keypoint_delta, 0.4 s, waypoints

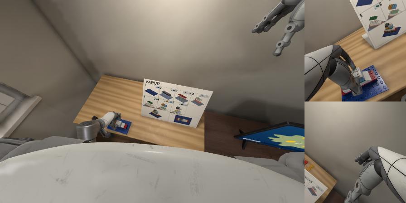R 360 191 329, 1 100 -1, 10 1 100, 104, tips 9 -10 133, 25 112 135, 7 113 135, -11 113 131. L -231 684 211, 16 99 -2, -26 2 -97, 15, tips 16 -29 121, 18 -70 122, 7 -49 67, -11 -46 60. Base. Head 6 60. Camera 765, 0 88 48, 100 0 0

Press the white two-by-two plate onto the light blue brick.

R499500501501500500501500500 L500501499498499495500499504t500501500i500498500m500500500r500500500 B500500500
